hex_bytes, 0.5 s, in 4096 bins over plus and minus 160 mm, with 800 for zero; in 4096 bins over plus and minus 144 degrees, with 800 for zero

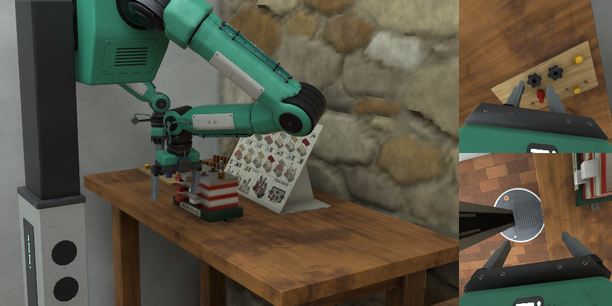R -147 510 1832, -11 98 15, 85 1 53, 110. L -251 567 2498, 0 100 0, 8 0 100, 47. Base. Camera 1457, 0 21 98, 100 0 0

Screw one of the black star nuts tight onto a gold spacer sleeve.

8008008008008008000007F580784A800800800917800800800
